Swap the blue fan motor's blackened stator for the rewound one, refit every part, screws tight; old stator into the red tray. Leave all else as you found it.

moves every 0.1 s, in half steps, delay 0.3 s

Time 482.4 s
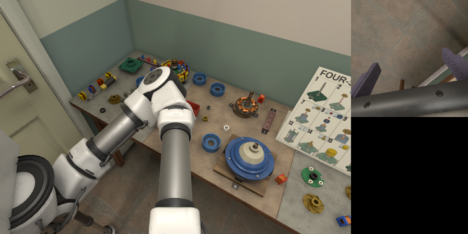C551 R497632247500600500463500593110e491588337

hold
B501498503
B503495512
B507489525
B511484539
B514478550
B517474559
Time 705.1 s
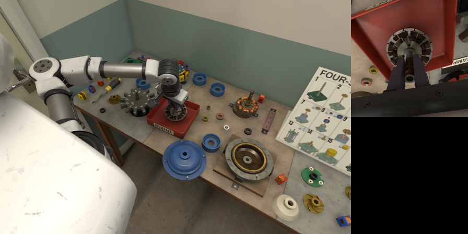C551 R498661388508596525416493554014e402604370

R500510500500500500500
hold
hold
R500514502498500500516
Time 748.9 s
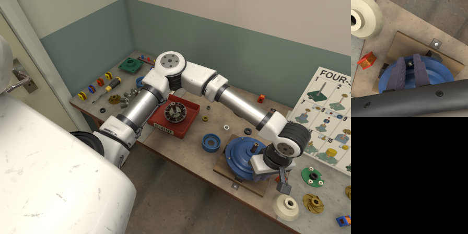C551 R566665312499600500401499486016e495597367

hold
hold
R500500500500500500497
R500500500500500500496
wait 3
R500500500500500500497
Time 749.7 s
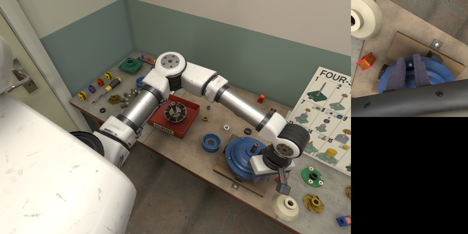C551 R566665312499600500401499486016e495598367

hold
R500500500500500500497
hold
hold
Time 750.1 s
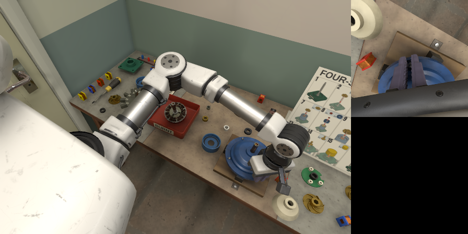C551 R566665312499600500401499486008e495598367

hold
hold
hold
hold
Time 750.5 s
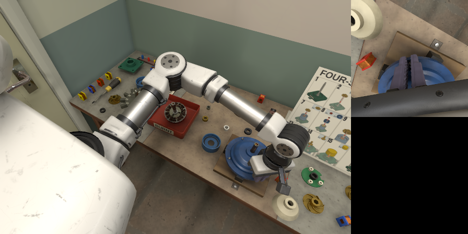C551 R566665312499600500401499486008e495598367

hold
hold
hold
hold
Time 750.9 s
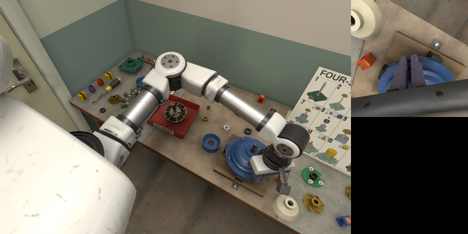C551 R566665312499600500401499486008e495598367

hold
hold
hold
hold
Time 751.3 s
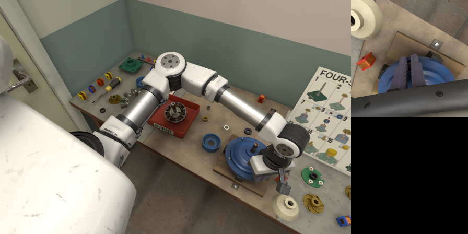C551 R566665312499600500401499486008e495598367

hold
hold
hold
hold
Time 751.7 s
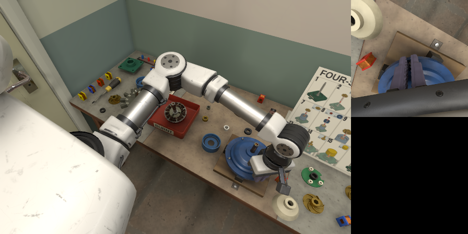C551 R566665312499600500401499486008e495598367

hold
hold
hold
hold
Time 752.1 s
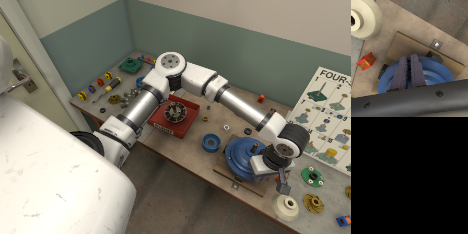C551 R566665312499600500401499486008e495598367

hold
hold
hold
hold
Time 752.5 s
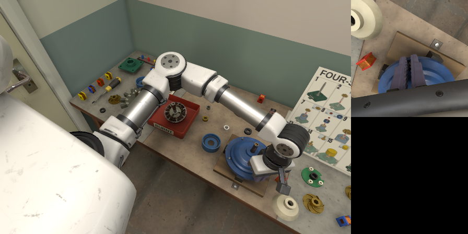C551 R566665312499600500401499486008e495598367

hold
hold
hold
hold
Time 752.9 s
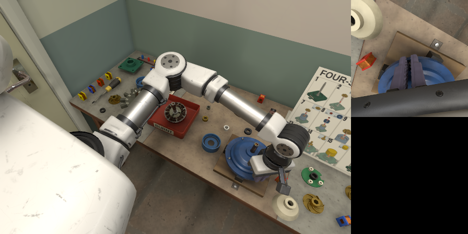C551 R566665312499600500401499486008e495598367

hold
hold
R500498500
R500494500
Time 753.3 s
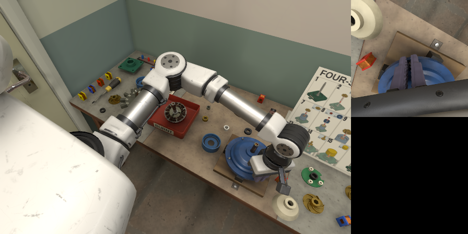C551 R566665312499600500401499486008e495598367

R500492500
R500492500
R500494502
R502496504
